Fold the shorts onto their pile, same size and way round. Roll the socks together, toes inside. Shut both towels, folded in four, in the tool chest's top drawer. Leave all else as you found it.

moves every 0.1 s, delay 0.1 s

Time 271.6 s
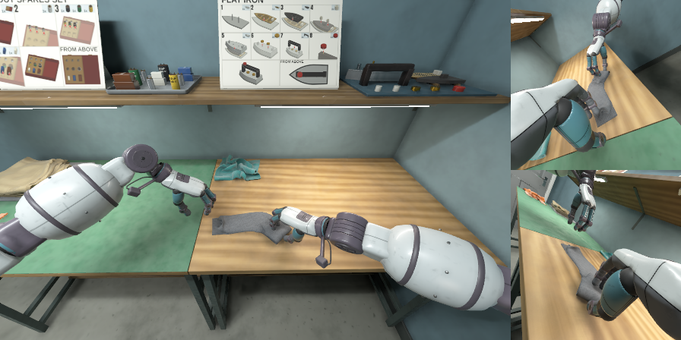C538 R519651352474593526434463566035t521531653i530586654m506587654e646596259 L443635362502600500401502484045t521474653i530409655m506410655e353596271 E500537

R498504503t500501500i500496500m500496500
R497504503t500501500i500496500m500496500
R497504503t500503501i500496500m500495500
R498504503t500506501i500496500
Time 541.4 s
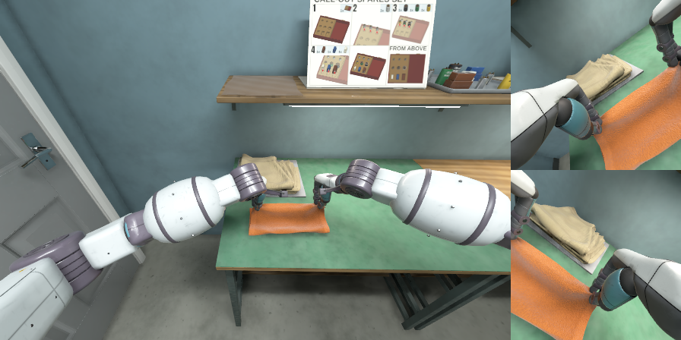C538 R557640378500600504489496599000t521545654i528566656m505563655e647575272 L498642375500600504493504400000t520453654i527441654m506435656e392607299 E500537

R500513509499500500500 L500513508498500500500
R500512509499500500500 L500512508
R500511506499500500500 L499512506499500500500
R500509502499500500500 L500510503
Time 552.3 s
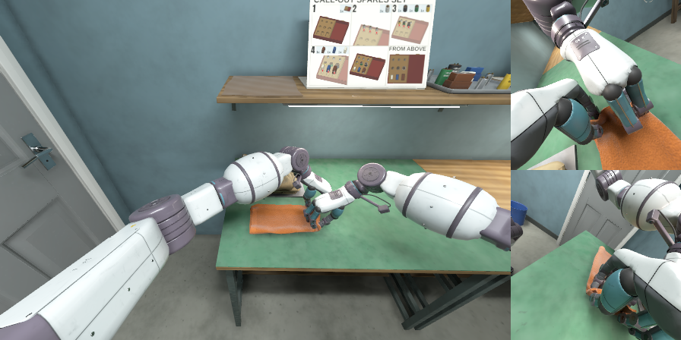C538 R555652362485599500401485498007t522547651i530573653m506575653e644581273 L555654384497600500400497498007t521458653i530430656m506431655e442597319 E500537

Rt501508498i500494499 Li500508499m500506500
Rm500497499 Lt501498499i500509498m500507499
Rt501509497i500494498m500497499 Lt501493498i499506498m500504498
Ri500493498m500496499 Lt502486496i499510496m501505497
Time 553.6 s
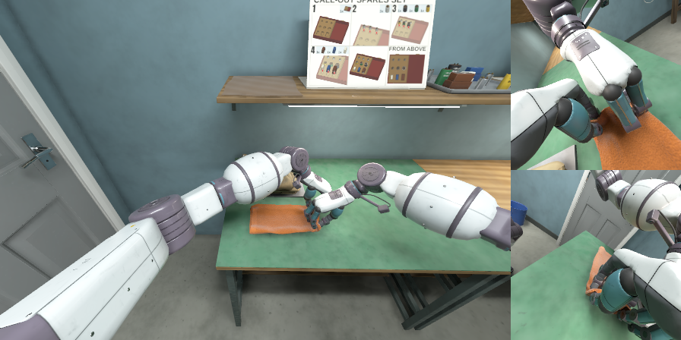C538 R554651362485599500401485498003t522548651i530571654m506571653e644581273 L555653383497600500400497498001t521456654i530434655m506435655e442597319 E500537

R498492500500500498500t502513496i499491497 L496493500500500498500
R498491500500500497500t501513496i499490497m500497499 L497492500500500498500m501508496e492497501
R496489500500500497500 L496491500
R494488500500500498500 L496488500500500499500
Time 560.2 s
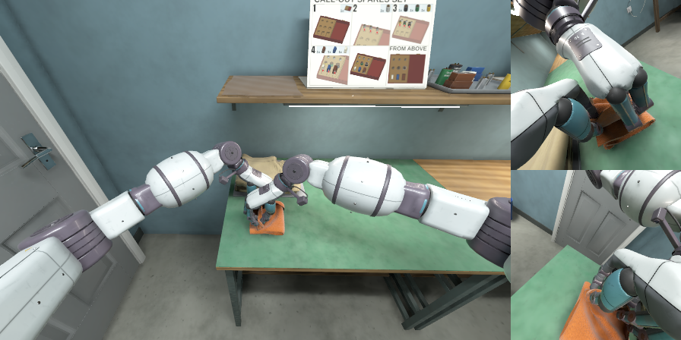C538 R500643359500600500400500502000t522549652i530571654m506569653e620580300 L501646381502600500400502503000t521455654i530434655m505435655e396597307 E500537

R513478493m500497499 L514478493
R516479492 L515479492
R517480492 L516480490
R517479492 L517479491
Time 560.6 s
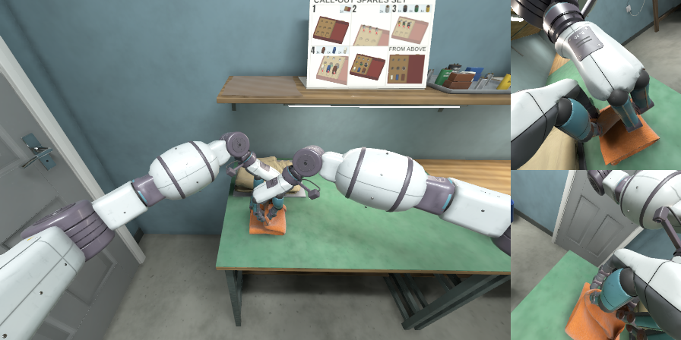C538 R506634356500600500400500503000t522549652i530570654m506568653e626575297 L507636378500600500400500503000t521455654i530434655m505435655e398593310 E500537

R517479491 L517480491
R517479491 L517480490
R518478492e515486489 L518478491
R520477493 L520477493
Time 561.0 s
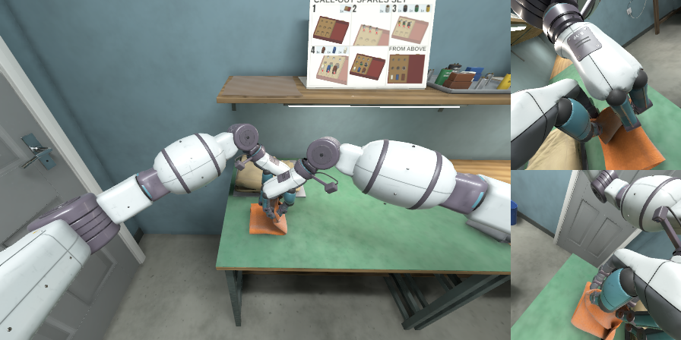C538 R515623352500600501400500503000t522549652i530570654m506568653e634569291 L515626373500600500400500503000t521455654i530434655m505435655e401589314 E500537

R521477494 L521477493
R521478493 L521478493e512487510
R521478493 L520478493
R520477493 L520478493
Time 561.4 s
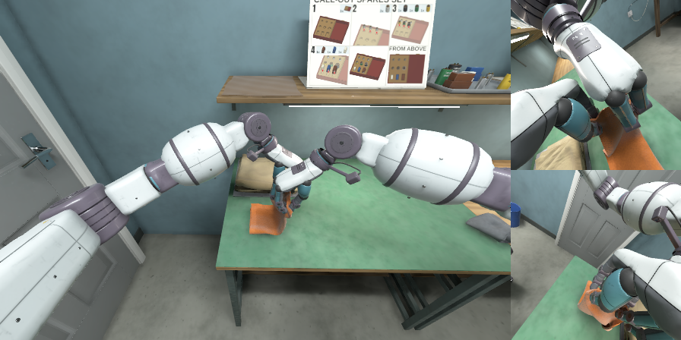C538 R522614349500600501400500503000t522549652i530570654m506568653e639565286 L523617371500600500400500503000t521455654i530434655m505435655e405585317 E500537

R519479495 L520479494
R519482497e510489489 L519482496
R519484498e510488489 L519483497
R519483498 L518483497
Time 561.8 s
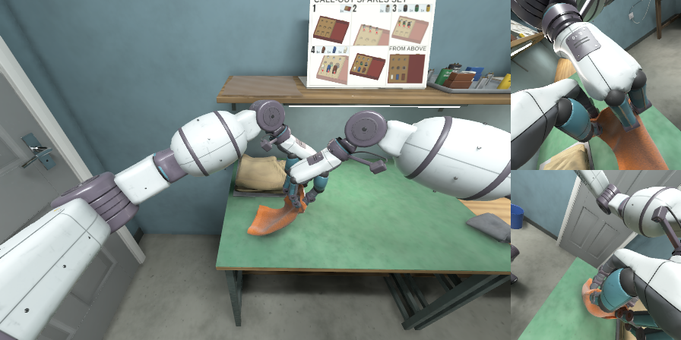C538 R531605347500600500400500503000t522549652i530570654m506568653e645561280 L532608368500600500400500503000t521455654i530434655m505435655e412581320 E500537

R518483497 L518483497
R518483497 L518483497
R518483497 L518483497
R519483498 L519483497
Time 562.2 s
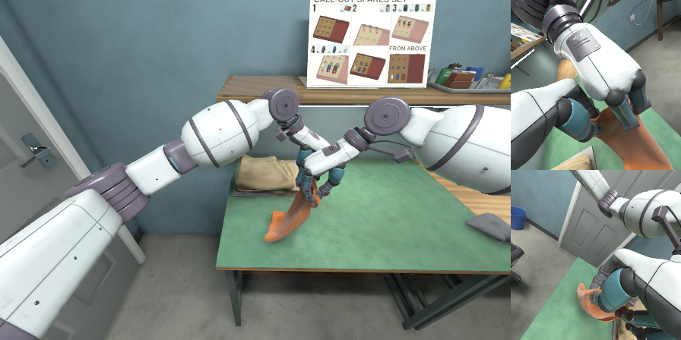C538 R539598345500600500400500503000t522549652i530570654m506568653e649557275 L540600367500600500400500503000t521455654i530434655m505435655e419577323 E500537

R521482499 L521482498
R524481499 L524482499
R525481499 L525481499
R525482500e507490488 L525480499e522482506
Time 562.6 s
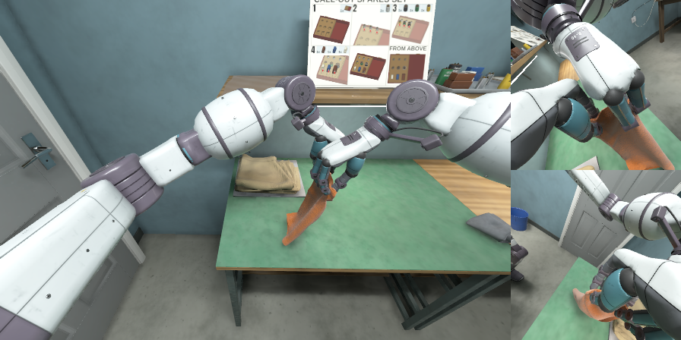C538 R550589344500600500400500503000t522549652i530570654m506568653e653554268 L551592366500600499400500503000t521455654i530434655m505435655e430571326 E500537

R525481500 L525481499
R523482499 L523482499
R514489499 L513490499
L504496500
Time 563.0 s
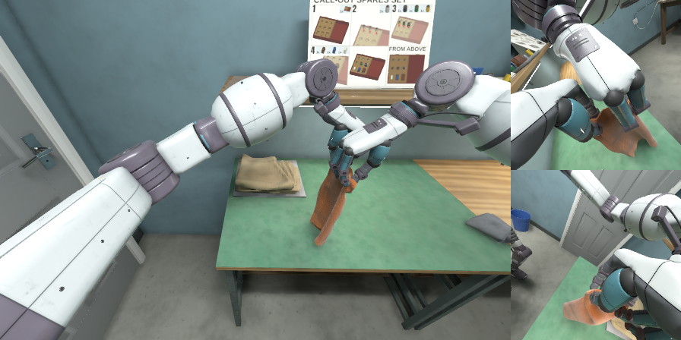C538 R559582344500600500400500503000t522549652i530570654m506568653e656551264 L560585366500600499400500503000t521455654i530434655m505435655e437566328 E500537

R499500501
hold
hold
hold
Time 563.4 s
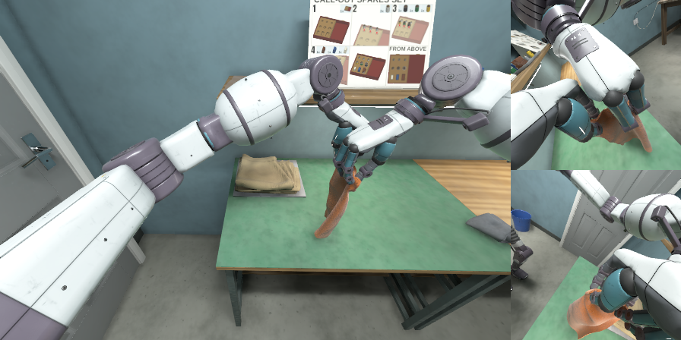C538 R560581344500600500400500503000t522549652i530570654m506568653e656551264 L561584366500600500400500503000t521455654i530434655m505435655e438565328 E500537

R501500499 L501500499
R501500499
hold
hold
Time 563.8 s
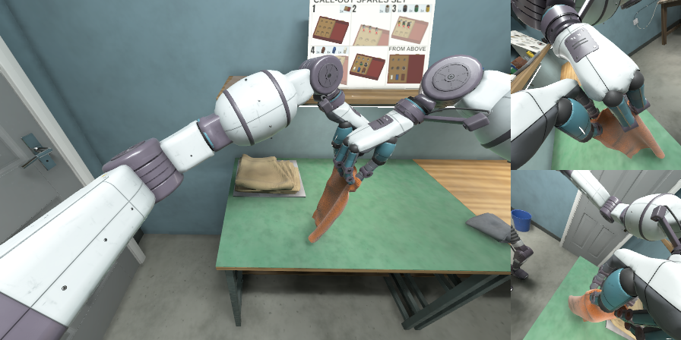C538 R560581344500600500400500503000t522549652i530570654m506568653e656551264 L561584366500600500400500503000t521455654i530434655m505435655e438565328 E500537

hold
hold
hold
hold
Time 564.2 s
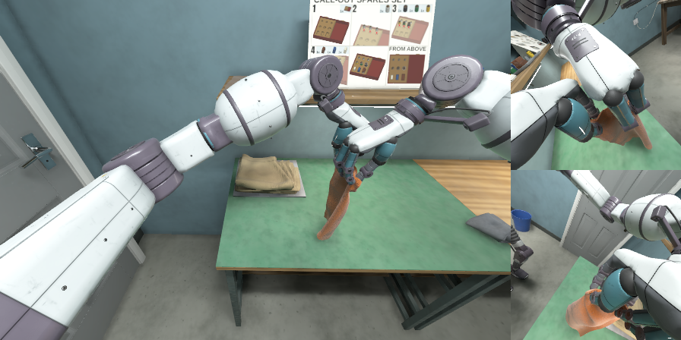C538 R560581344500600500400500503000t522549652i530570654m506568653e656551264 L561584366500600500400500503000t521455654i530434655m505435655e438565328 E500537

hold
hold
hold
hold
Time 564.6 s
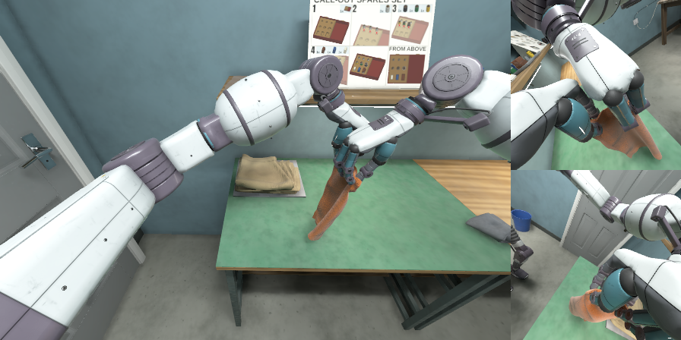C538 R560581344500600500400500503000t522549652i530570654m506568653e656551264 L561584366500600500400500503000t521455654i530434655m505435655e438565328 E500537

hold
hold
hold
hold
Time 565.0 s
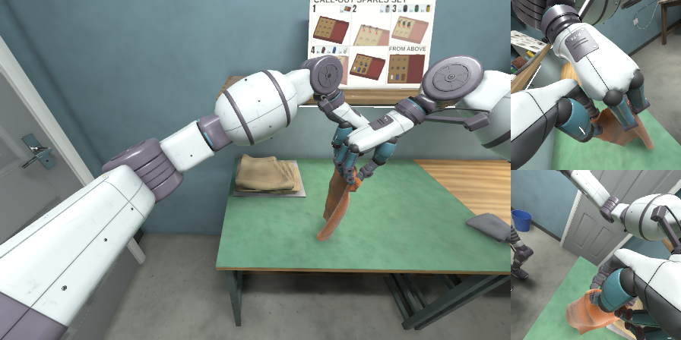C538 R560581344500600500400500503000t522549652i530570654m506568653e656551264 L561584366500600500400500503000t521455654i530434655m505435655e438565328 E500537

hold
hold
hold
hold
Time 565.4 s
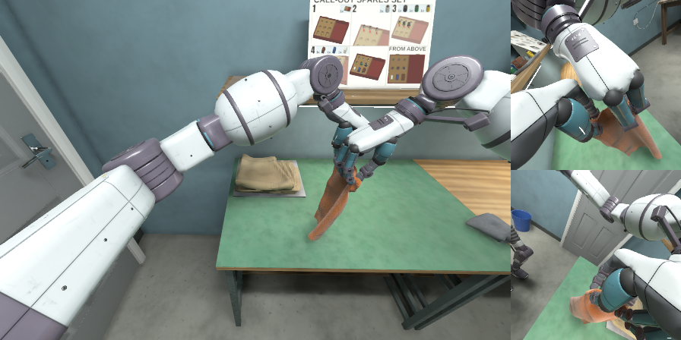C538 R560581344500600500400500503000t522549652i530570654m506568653e656551264 L561584366500600500400500503000t521455654i530434655m505435655e438565328 E500537

hold
hold
hold
hold
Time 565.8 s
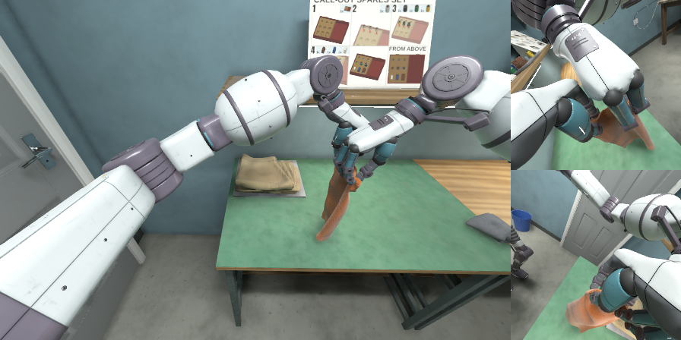C538 R560581344500600500400500503000t522549652i530570654m506568653e656551264 L561584366500600500400500503000t521455654i530434655m505435655e438565328 E500537

hold
hold
hold
hold
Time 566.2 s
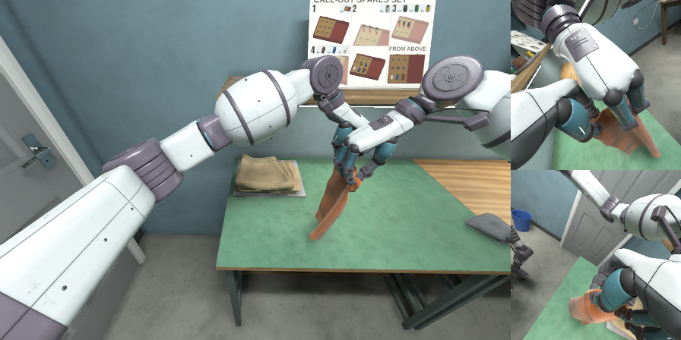C538 R560581344500600500400500503000t522549652i530570654m506568653e656551264 L561584366500600500400500503000t521455654i530434655m505435655e438565328 E500537

hold
hold
hold
hold
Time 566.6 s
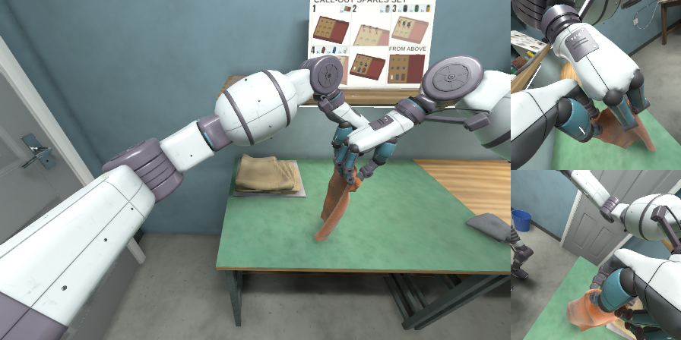C538 R560581344500600500400500503000t522549652i530570654m506568653e656551264 L561584366500600500400500503000t521455654i530434655m505435655e438565328 E500537

hold
hold
hold
hold
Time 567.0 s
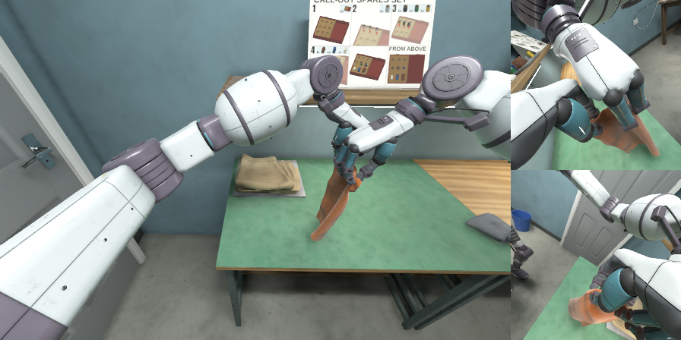C538 R560581344500600500400500503000t522549652i530570654m506568653e656551264 L561584366500600500400500503000t521455654i530434655m505435655e438565328 E500537

hold
hold
hold
hold
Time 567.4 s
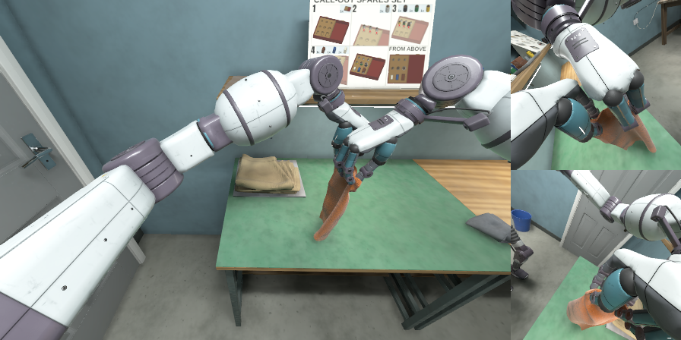C538 R560581344500600500400500503000t522549652i530570654m506568653e656551264 L561584366500600500400500503000t521455654i530434655m505435655e438565328 E500537

hold
hold
hold
hold
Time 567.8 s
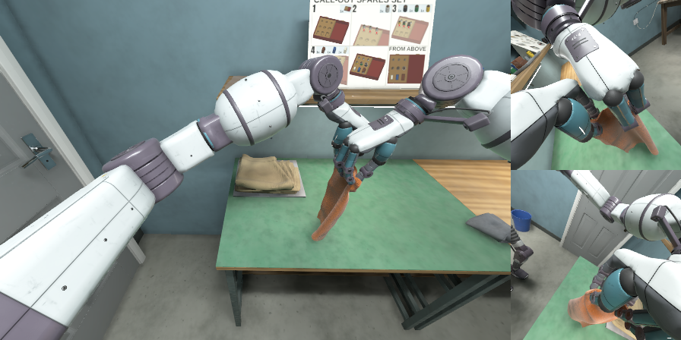C538 R560581344500600500400500503000t522549652i530570654m506568653e656551264 L561584366500600500400500503000t521455654i530434655m505435655e438565328 E500537

R509500500 L509500499
R518500500 L518499499
R523500500 L523499499
R522500500 L523500500
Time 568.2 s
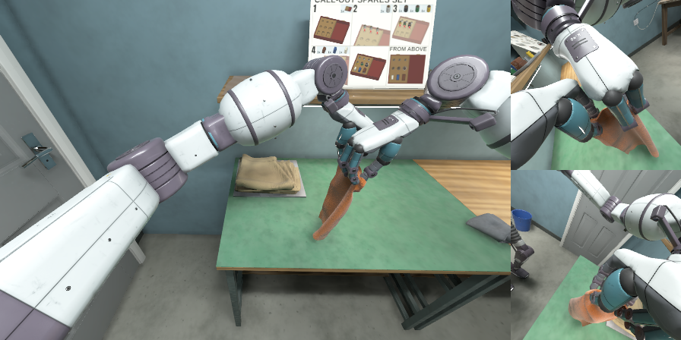C538 R564581344500600500400500503000t522549652i530570654m506568653e657551261 L565584366500600500400500503000t521455654i530434655m505435655e442565328 E500537

R521499500 L521500499
R521500500 L520500500
R521502499e505496489 L521501500e519493500
R522503500 L523503499e516487501
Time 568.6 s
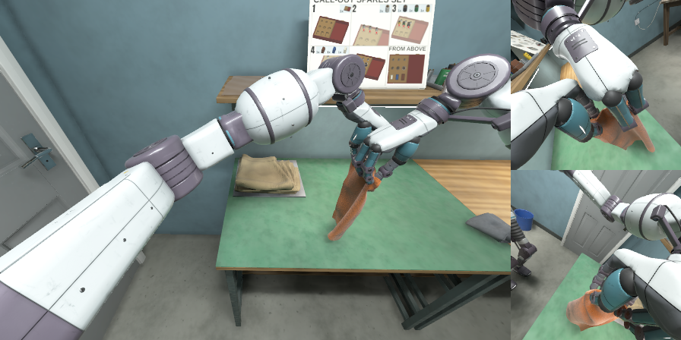C538 R574581344500600500400500503000t522549652i530570654m506568653e659551257 L574584366500600499400500503000t521455654i530434655m505435655e451563328 E500537

R523503500 L523504499e515481502
R521505500 L520505500e512481501
R507506500 L507506501e500487501
R492508501 L492508501e489496502
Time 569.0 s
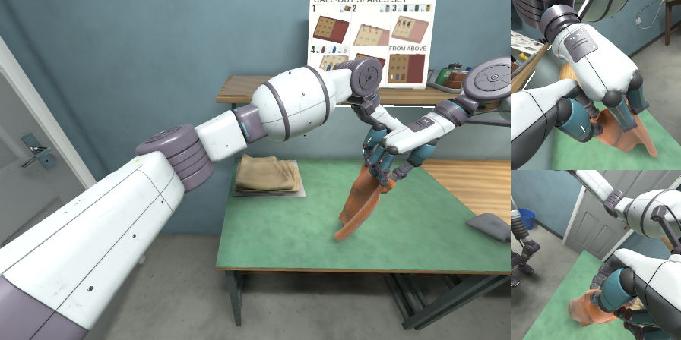C538 R583582344500600500400500503000t522549652i530570654m506568653e661550252 L584585366500600500400500503000t521455654i530434655m505435655e457556329 E500537

R484510502 L484509502
R483509502 L483509502
R483508501 L483509501
R483507500 L483508501
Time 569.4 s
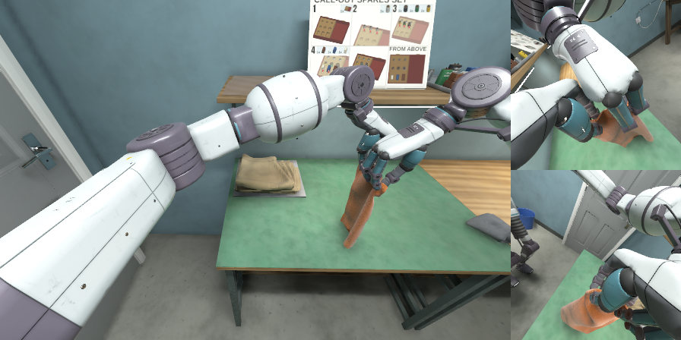C538 R579586345500600500400500503000t522549652i530570654m506568653e661551254 L579589366500600500400500503000t521455654i530434655m505435655e452557329 E500537

R482507500 L482507500
R481507500 L481506501
R480507500 L480506501
R480507501 L480507501e482503500
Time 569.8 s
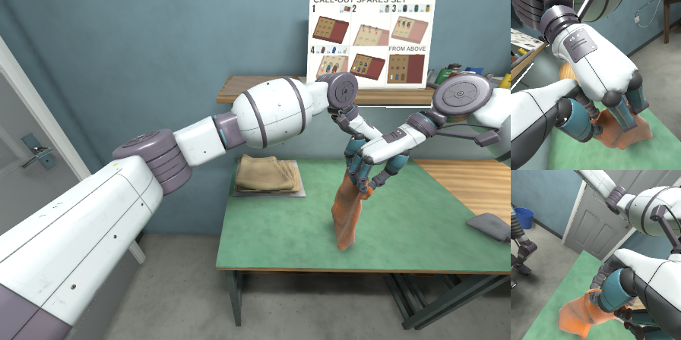C538 R571590345500600500400500503000t522549652i530570654m506568653e658553258 L571592366500600500400500503000t521455654i530434655m505435655e443560329 E500537

R480507501e495500511 L480508501
R479508501 L479508501
R477507501 L477508501
R476508501 L477508502
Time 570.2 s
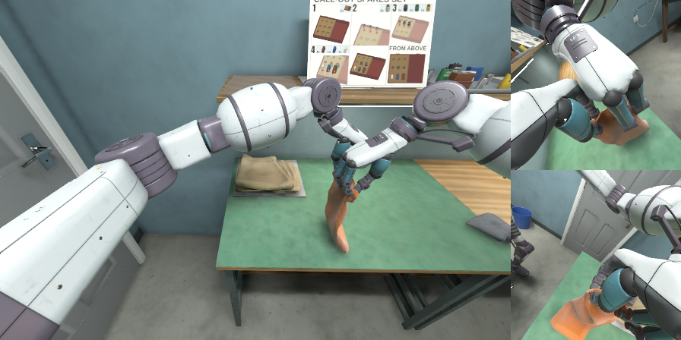C538 R562592345500600500400500503000t522549652i530570654m506568653e656553262 L562595367500600500400500503000t521455654i530434655m505435655e435562329 E500537

R477508502 L477508503
R477509502 L477509502
R477511501 L477511501
R476513501 L476513501e481513494
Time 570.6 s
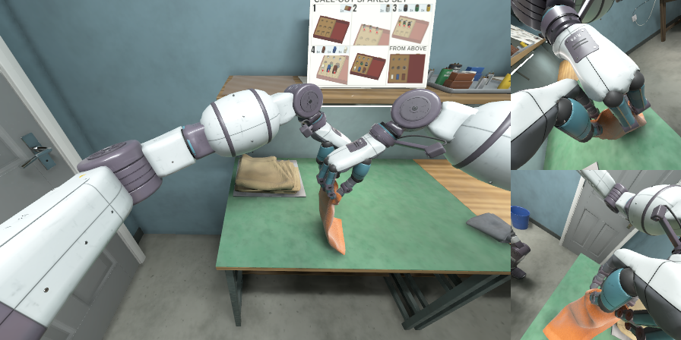C538 R551596346500600500400500503000t522549652i530570654m506568653e653556268 L552599367500600500400500503000t521455654i530434655m505435655e426566327 E500537

R475513501 L475513502
R475514502 L475514502
R475515502e490505515 L475514502
R476514501 L476515502
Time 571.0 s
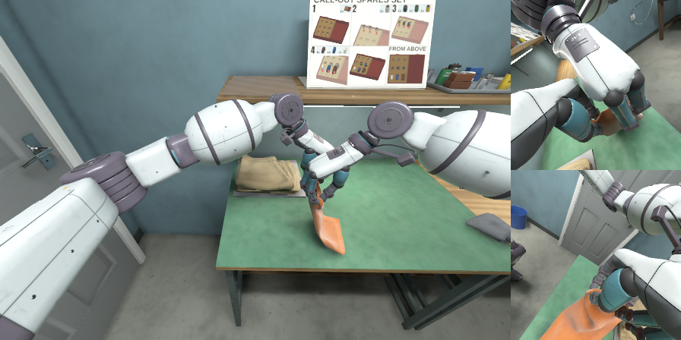C538 R541602347500600500400500503000t522549652i530570654m506568653e649560275 L541605368500600500400500503000t521455654i530434655m505435655e417572324 E500537

R479514501 L478515502
R480515501 L481514501
R482515501 L482515501
R482515501 L482516501
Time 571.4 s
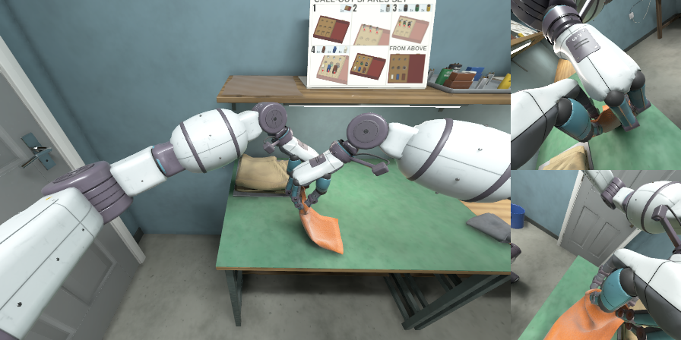C538 R531609347500600500400500503000t522549652i530570654m506568653e644562280 L532611368500600500400500503000t521455654i530434655m505435655e409576321 E500537

R482516501 L481516502e485505493
R481516501 L481516501
R481516501 L481515501
R482515500 L483515501
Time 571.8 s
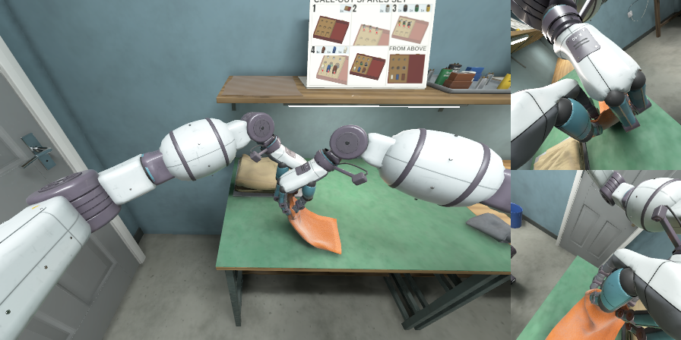C538 R523616348500600500400500503000t522549652i530570654m506568653e640566285 L524618369500600500400500503000t521455654i530434655m505435655e402579318 E500537

R490508500e494502506 L489509502
R497502500e499498502
hold
hold
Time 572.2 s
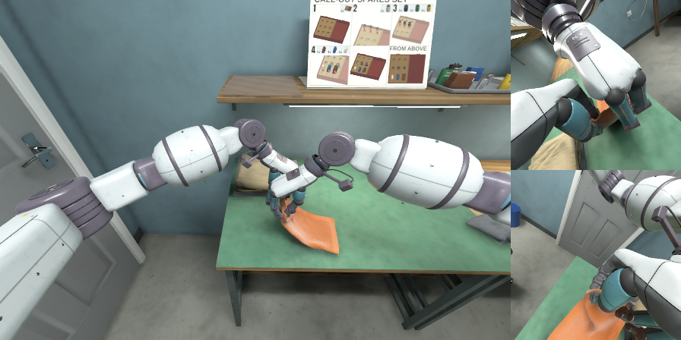C538 R518620348500600500400500503000t522549652i530570654m506568653e637567288 L519622369500600500400500503000t521455654i530434655m505435655e399581315 E500537

hold
hold
R499500501
R498500501 L499500500
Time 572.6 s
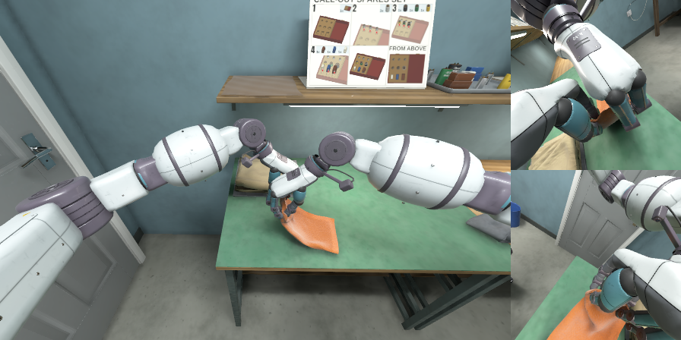C538 R518619348500600500400500503000t522549652i530570654m506568653e637567288 L519622369500600500400500503000t521455654i530434655m505435655e399581316 E500537

hold
hold
hold
R492508501500501500500 L492509502500501500500
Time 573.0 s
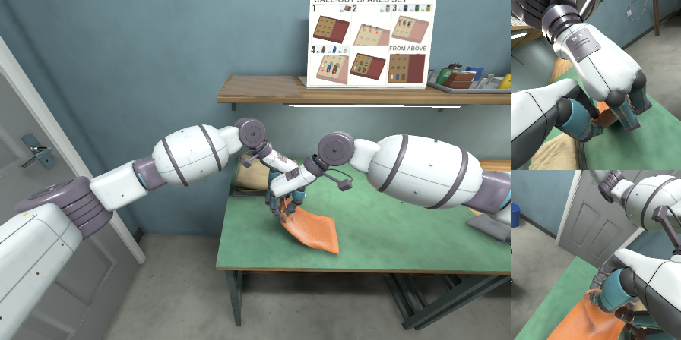C538 R518619348500600500400500503000t522549652i530570654m506568653e637567288 L519622369500600500400500503000t521455654i530434655m505435655e398581316 E500537

R484517502500502500500 L484517503500502500500
R479521503500502500500 L480521503500502500500
R478519503500502500500 L480519503500502500500e488505492
R480520502500502500500 L482520502500503500500
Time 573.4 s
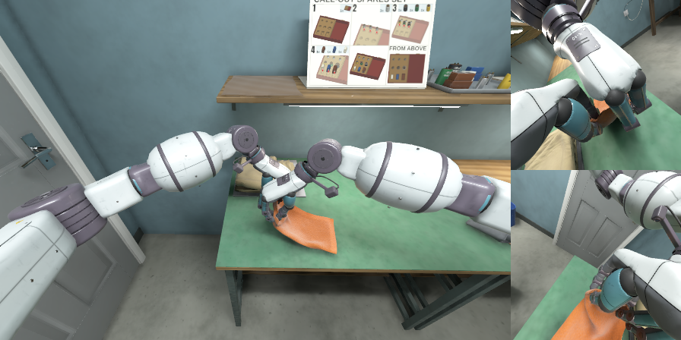C538 R511626349500600500400500506000t522549652i530570654m506568653e633571291 L512629370500600500400500505000t521455654i530434655m505435655e395584313 E500537

R481519502501502500500 L483519503
R484519501501502500500 L485519502500502500500
R485517502500502501500e490507507 L486517502500502500500
R486517502500502501500 L487517502t502479493
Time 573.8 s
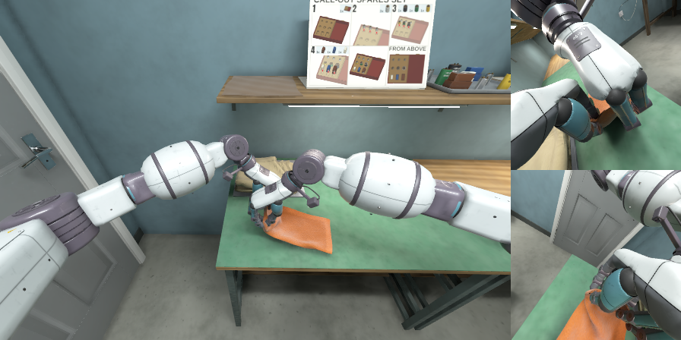C538 R503635350500600500400500509000t522549652i530570654m506568653e627576295 L505638371500600500400500509000t521455654i530434655m505435655e391587310 E500537

R486517502 L487517502500501500500
R486517502501501500500 L488517502500502500500
R487516501500502500500 L488516502
R488515501 L489515502500501501500m501508496e496502497
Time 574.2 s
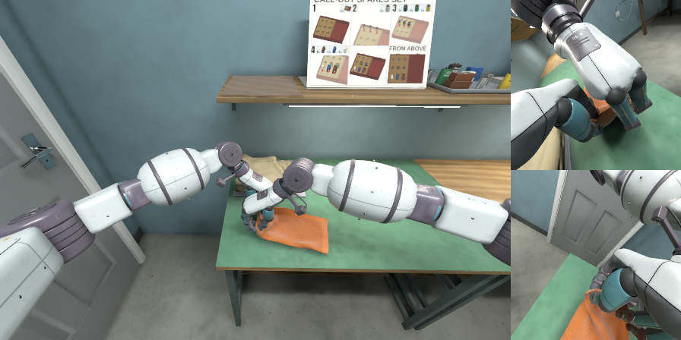C538 R497642351500600500401500511000t522549652i530570654m506568653e623579298 L499645372500600500401500511000t521455654i530434655m505435655e389590307 E500537

R489513501500501500500 L490513502500502501500e496501497
R490511501501501500500 L491511502e497502497
R491510501 L492511501500501500500
R494506501500501500500 L495506500
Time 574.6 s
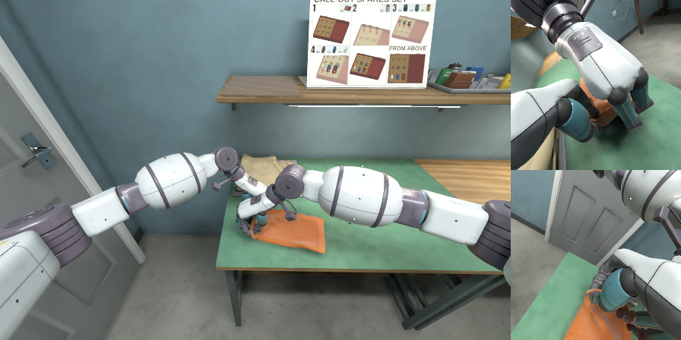C538 R492648351500600500401500513000t522549652i530570654m506568653e619582300 L495651373499600500401499513000t521455654i530434655m505435655e388592306 E500537

L498502500
hold
hold
hold
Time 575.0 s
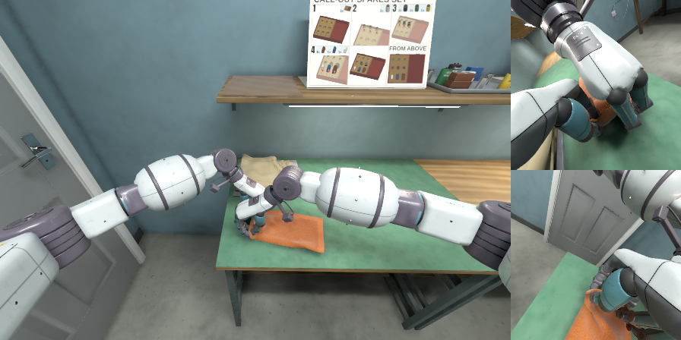C538 R491649352500600500401500513000t522549652i530570654m506568653e617583301 L494652373500600500401500513000t521455654i530434655m505435655e387592305 E500537

hold
R499500500t501512496i499491497m500499499 L498500501t502481494i499513495m501506497
R498500500t501502499i499498499m500504500 L497500501t501491497i499503498m500498498
R497500501t500491501i499506500m500510501 L496500501t500503499i500489500m500490499
R496500501t500487502i500509501m500511502 L496500500t500507499i499490499m500488499
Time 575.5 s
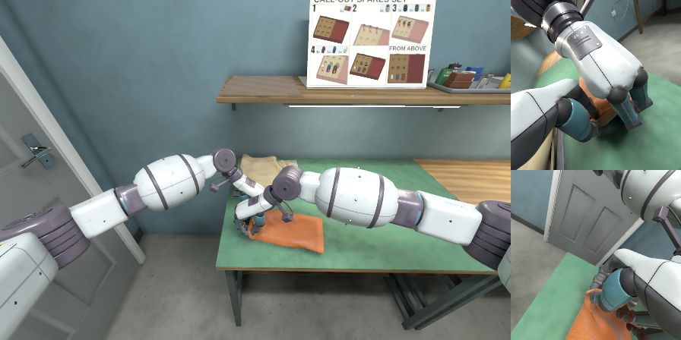C538 R491649352500600500401500513002t521548652i530571654m506570653e617583301 L493652373499600500401499513002t521455653i530433656m506433655e387592305 E500537

R496500501t500487502i500509501 L496500500t500509500i500489499m500489500
R497500500t500495501i500503501m500501501 L496500500t500502501i500499500m500499501
R498500500t500497500i500502500m500502500 L497499501t500501500i500499500m500499500
R498500500t500495500i500504500m500505500 L497499501t500503500i500497500m500498500
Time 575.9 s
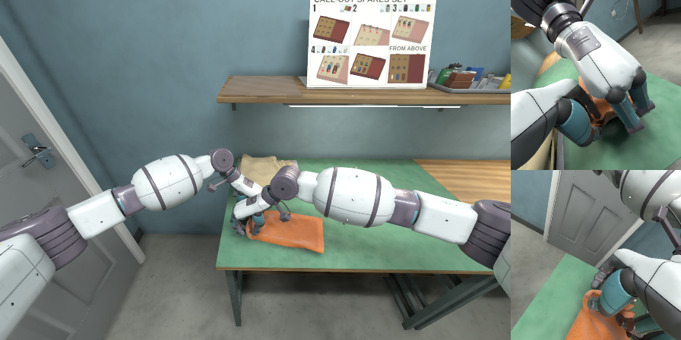C538 R489649352500600500401500513022t521537653i530579655m506579655e616584302 L491652373500600500401500513016t521461653i530424655m506424655e386592304 E500537

R497500500t500492500i500508500m500509500 L497500501t500507500i500492500m500492500
R497500500t500490500i500510500m500510500 L497500500t500510500i500490500m500490500
R497500501 L497500500t500511500i500490500m500490500
R497499501 L497499500i500493500m500493500
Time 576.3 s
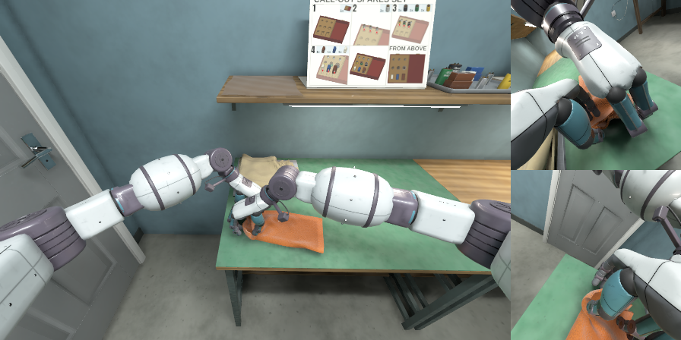C538 R488649352500600500401500513039t521528653i530588655m506588655e615584302 L490651373500600500401500513033t521468653i530415655m505415654e385592304 E500537

R497499500 L497500501t500504500
R497499500 L497499501t500499500i500501500m501500500
R498495500t500499500i500501500m500501500 L497494500t500501500i500499500m500499500
R499489500e500492503 L498489500
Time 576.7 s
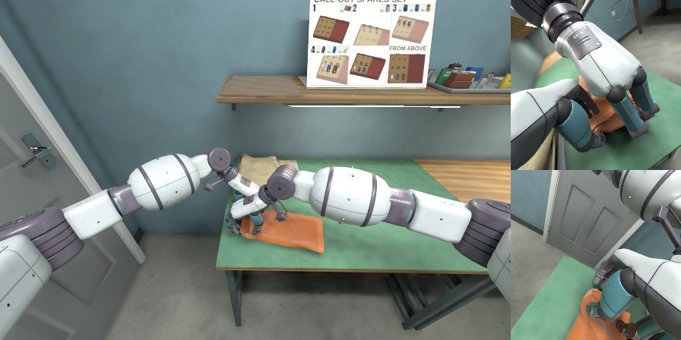C538 R487648352500600500401500513044t521526653i530590655m506590655e614584303 L489651373500600500401500513042t521473653i530411655m506410655e384592304 E500537

R499486500t500499500e501490503 L499487500i500498500
R499487500 L499487500m500499500
R499488500 L499488500
R500487501 L499488500
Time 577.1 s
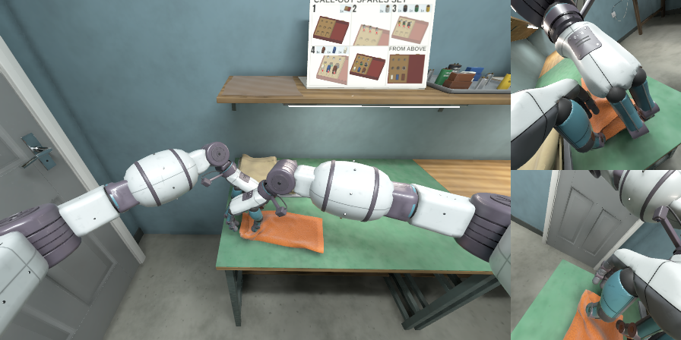C538 R486643352500600500401500513046t521525653i530591655m506591655e614581304 L488645374499600500401499513045t521475653i530409655m506409655e383590304 E500537

R508487499500503500500 L497488500500496500500
R517487496500506500500 L495489501500491500500
R522486494500508500500 L495489501500489500500e488493495
R523486494500508500500 L496489501500489499500e488492495
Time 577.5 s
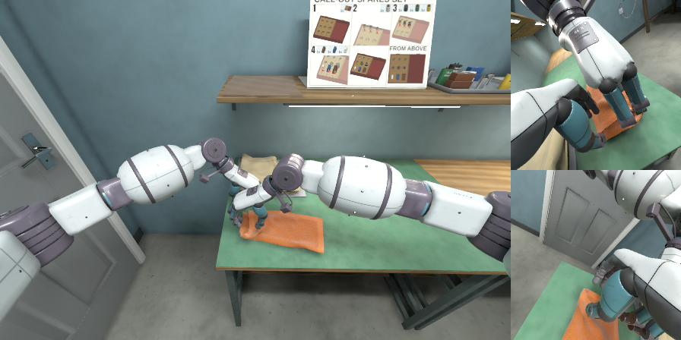C538 R491637351500600500402500519046t521525653i530591655m506591655e618578302 L487641374499600500400499505045t521475653i530409655m506409655e381588303 E500537

R522487495500508500500 L495489502500489499500
R522489496500508500500 L495491501500489500500
R528491500500511500500 L497492501500487500500
R535495504500515500500e526490478 L499494501500485500500
